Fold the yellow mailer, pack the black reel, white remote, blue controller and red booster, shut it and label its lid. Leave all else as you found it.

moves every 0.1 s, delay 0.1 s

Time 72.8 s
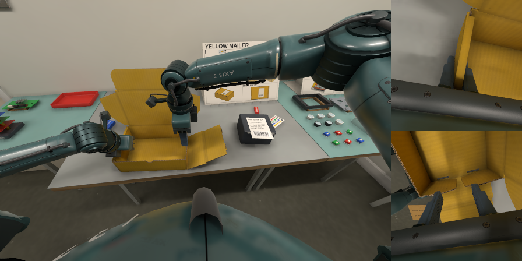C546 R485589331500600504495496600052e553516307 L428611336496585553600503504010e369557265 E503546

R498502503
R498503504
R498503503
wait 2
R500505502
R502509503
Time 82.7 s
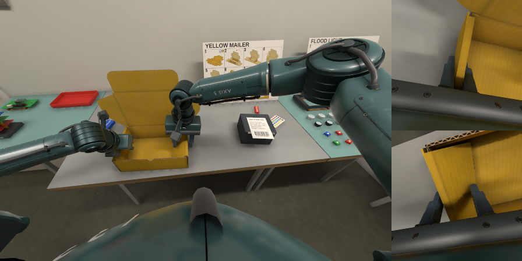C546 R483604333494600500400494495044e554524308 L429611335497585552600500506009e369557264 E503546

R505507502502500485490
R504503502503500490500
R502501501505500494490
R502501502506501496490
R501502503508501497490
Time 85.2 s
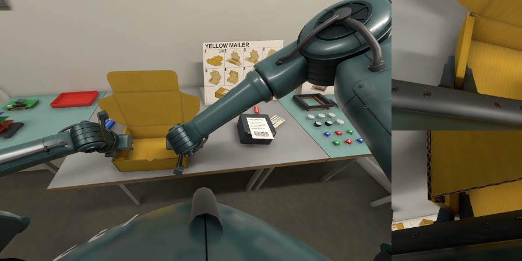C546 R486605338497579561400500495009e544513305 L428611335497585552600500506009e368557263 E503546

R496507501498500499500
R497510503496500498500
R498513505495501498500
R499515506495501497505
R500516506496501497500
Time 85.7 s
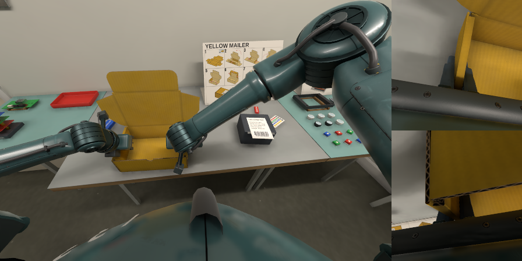C546 R485607339497582557400501494010e545514306 L428611336497585552600500506009e368557264 E503546

R500516506497502497500
R500517505
R500519505e496518504
R500519505e499522505
R500520505e497520504
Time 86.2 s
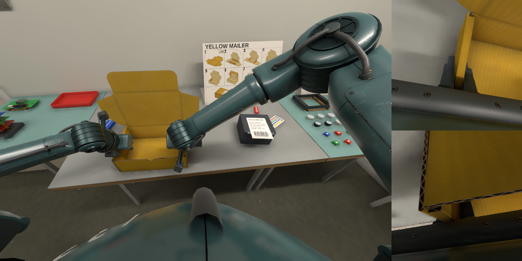C546 R485609340498584554400501493010e545517307 L428611336497585552600500506009e368557264 E503546

Re494516503
R500519506
hold
hold
hold
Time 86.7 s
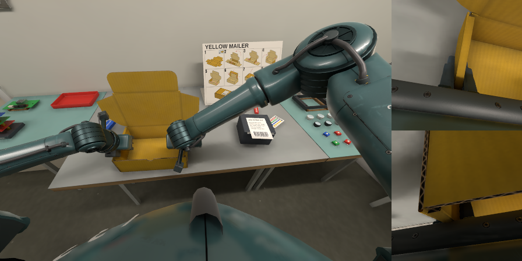C546 R485609340498584554400501493010e547520308 L428612336497585552600500506009e368557264 E503546

R500519506502501498522 L502502501503502500523
hold
hold
R500518506502502498500
hold
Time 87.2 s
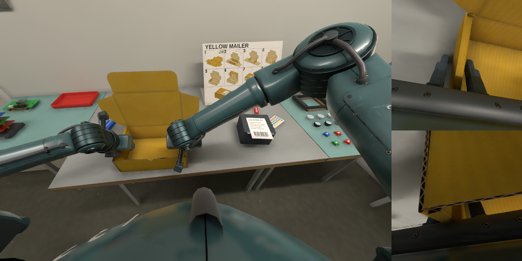C546 R485610340498585553400502493032e547520308 L428611336497584554600500505032e368557264 E503546

hold
R500515506 L500502500
R500508505 L500496498
R500498503 L500486495
R500482499 L501472492
R501467494503501500509 L500462488500500500510
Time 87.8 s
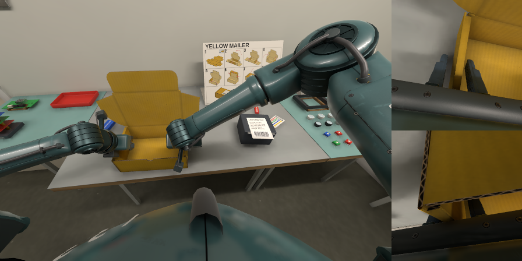C546 R486609339499585553400503494032e547519307 L429608334498584554600500505032e368555262 E503546

R501457488 L498458486499500500500
R505458485500501500507 L491462488495499500500
R514464484496503500500 L478470493489498500500
R527472481491505501500 L465478498483496499500
R540483478486507502500 L454485501478495498500
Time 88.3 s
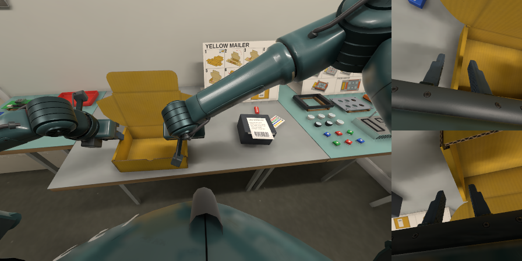C546 R488590333501585553400503496042e553506303 L425589329497588548600500506042e365547259 E503546

R550490476483508502500 L449489503475495497500
R556494475481509502500 L448491505475495497500
R557495474481510502504e559502480 L452493511478494497500
R557496473481511502500e559503475 L458496522483492498500
R554496474481510502504e554507473 L466499531490491499503
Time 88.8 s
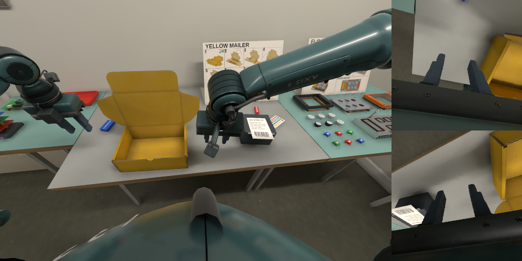C546 R513583321502596527401500510044e581503296 L399582331500600509599499515042e365544261 E503546

R548496477483508502500e547510474 L477502533495491500500e513503529
R537497482486507502500e535509478 L485504526499493501505
R523499489492504501500 L493503515
R511500495496502500500 L497502506501498501500
hold
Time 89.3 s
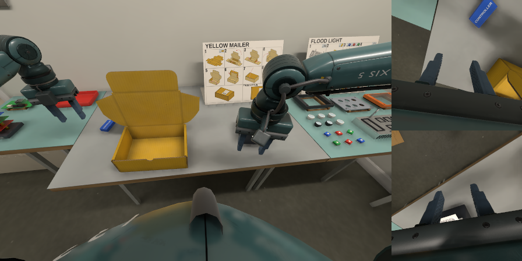C546 R534581311500600502403499523048e602506284 L388582344501600499596500527050e371546273 E503546

R500500500499501500503
R500501501500500500500
hold
hold
hold
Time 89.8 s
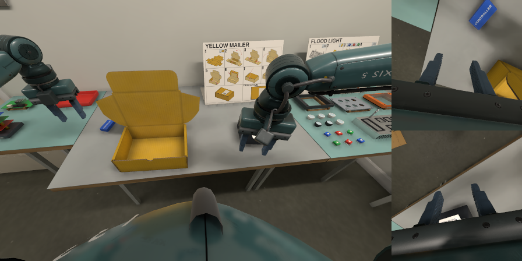C546 R535581311500600500403500523051e602507284 L388583344500600500596500528050e371546273 E503546

hold
hold
R500499498
hold
R501499499
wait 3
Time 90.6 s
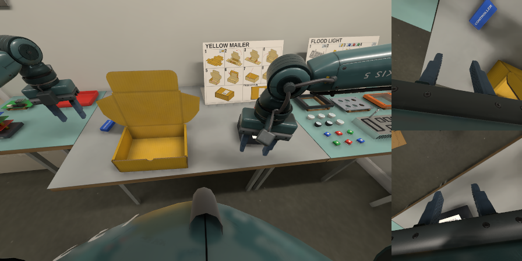C546 R536581310500600500403500523051e603507283 L388583344500600500596500528050e371546273 E503546

B503502501
B511509503
L500501501 B523518506
B534525508
B539529509
B539529509
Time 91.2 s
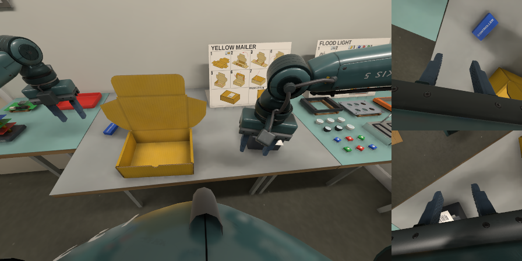C546 R536581310500600501403500523051e603507283 L388583344500600500596500528050e371546273 E503546

B534525509
B524518506
B512509503
hold
hold
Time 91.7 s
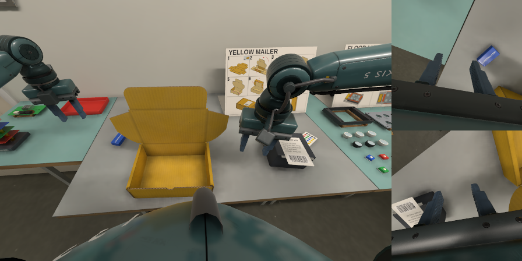C546 R536581310500600500403500524051e603507283 L388583344500600500596500528050e371546273 E503546

hold
hold
hold
hold
L506501511500501500500
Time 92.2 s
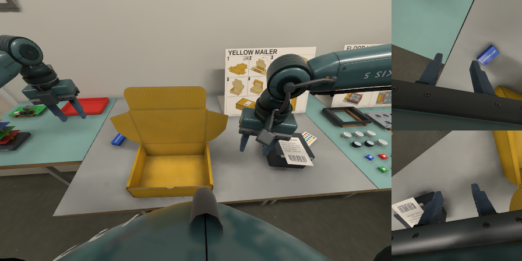C546 R536581310500600500403500523051e603507283 L388583344500600500596500528050e371546273 E503546

L513502524500503500500
L523504541500505500500
L530506554501506500500
L535506562505507500500
L536506564510508501503
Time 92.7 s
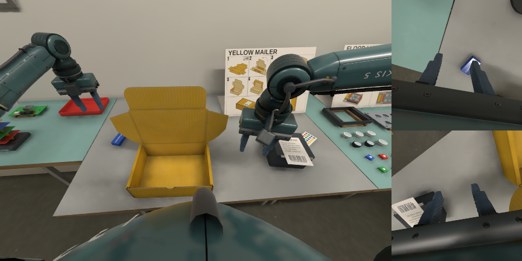C546 R536581310500600500403500523051e603507283 L398585363500600501598499521050e381548288 E503546

L536506564520508503500
L535506563529507504513e518507513
L533507559532507504500e510512505
L530508554529506503518e511513504
L523514541520505501500
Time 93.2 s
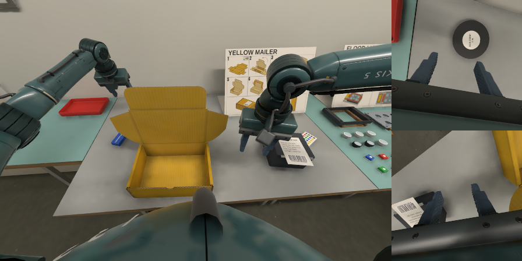C546 R536581310500600500403500523051e603507283 L415588394497592540600500508070e396550300 E503546

L515518528512503500520
L509520518505502500500
L507518513502501500522
L504512508
L502506503
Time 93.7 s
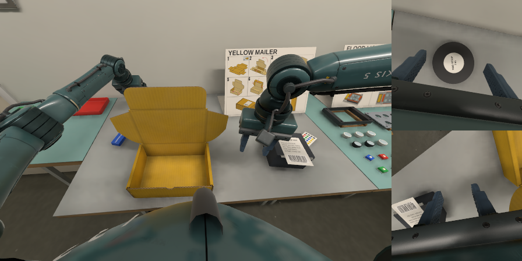C546 R536581310500600500403500523051e603507283 L422597406498585553600500503108e404555304 E503546

L500502501
hold
L500500500
hold
L499501500
L498506501500500496500
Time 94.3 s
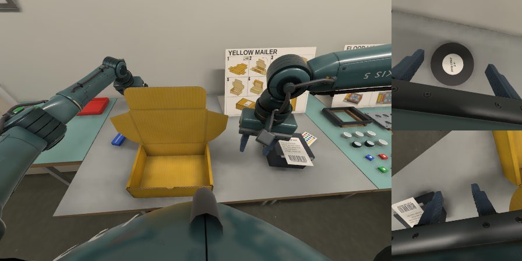C546 R536581310500600500403500523051e603507283 L422598406498585553600500503110e405555304 E503546

L498513502500500492500
L496521502500500490500
L497525503501501490500
L499525502501500493500
L502520501500500498500
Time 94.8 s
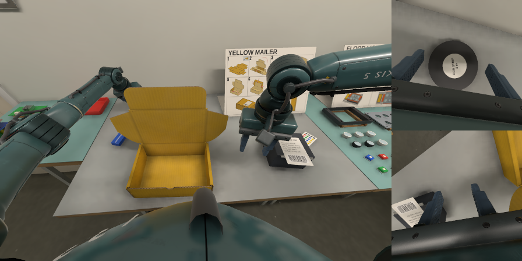C546 R536581310500600500403500523051e603507283 L421607407510584553599486503110e406559303 E503546

L504513501500500502500
L505508501500500505500
L504506500500500507500
L503505500500500509500
L501504500500500508500
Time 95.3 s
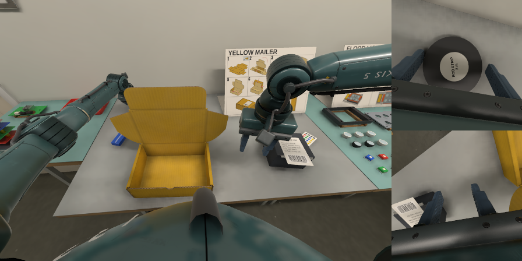C546 R536581310500600500403500524051e603507283 L423613408505584553600493503110e409561304 E503546

L501503500500500506500
hold
hold
hold
L500500500500500500481
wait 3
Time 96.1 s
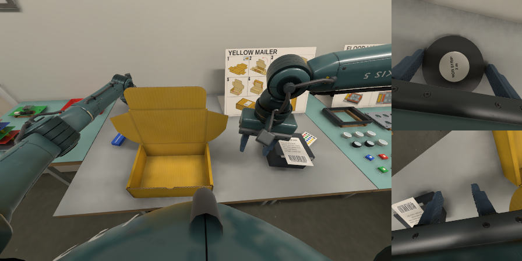C546 R536581310500600500403500523051e603507283 L423614408499585553600500503110e410561304 E503546

hold
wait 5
L501500500
hold
hold
hold
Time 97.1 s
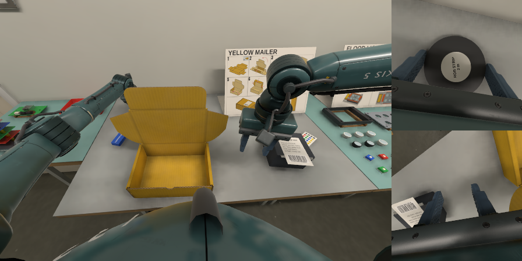C546 R536581310500600500403500523051e603507283 L423614408499585553600500503103e410561304 E503546

L500491500
L500480500
L499464498
L498455494e484481499
L496451484499500500500
L494456472498500500500
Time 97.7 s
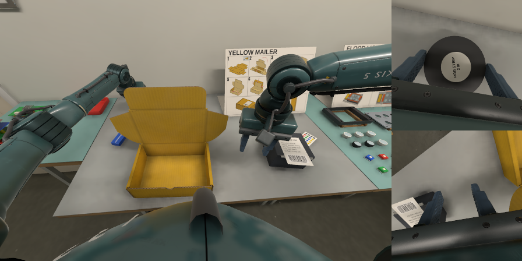C546 R536581310500600500403500523051e603507283 L423601407499584554600500503103e406557304 E503546

L491468458495500500500
L489479447493500500500
L488488440492501500500
L488491438491501500500
L487493438490500500500e467492468
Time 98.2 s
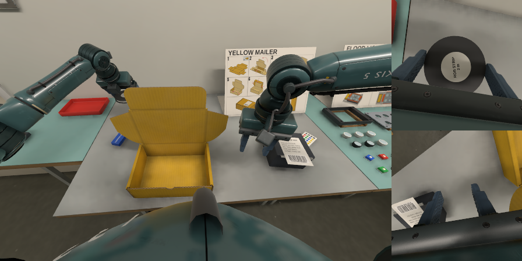C546 R536581310500600500403500523051e603507283 L419585385499588547600500503103e388553293 E503546

L487493438490500500500
L487493438490500500500
L488492438490500500500
L492493437491500500500
L496492437492500500500
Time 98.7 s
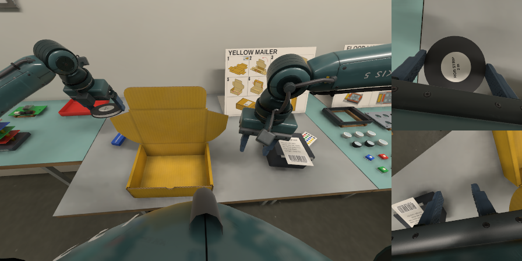C546 R536581310500600500403500523051e603507283 L413581353499595532600500503103e372548275 E503546

L501492437493500500500
L506492440494500500500
L518495446
L531497454497500499500
L544499465
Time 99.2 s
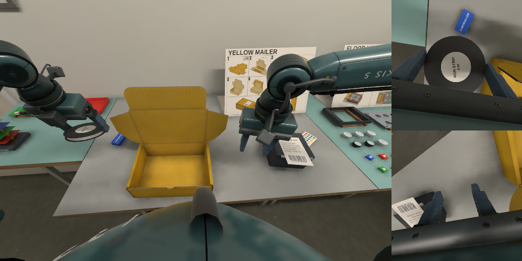C546 R536581310500600500403500524051e603507283 L415577323499597523600501503103e364542258 E503546

L554501476e515511539
L560503486e526515556
L562505492e533508561
L560512498500500499500e539501557
L556520503e537496548
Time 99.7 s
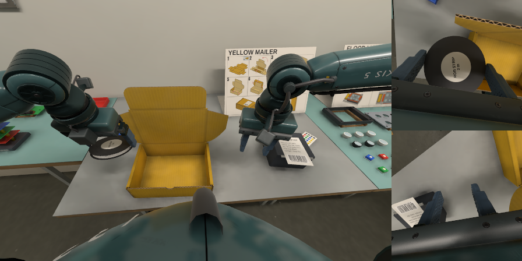C546 R536581310500600500403500523051e603507283 L442577311499598521600500503103e374546278 E503546

L549530507e536502538
L542537509501500499500e532513528
L530542508503500499500e524520516
L518543505506500499500
L508541503508500499500
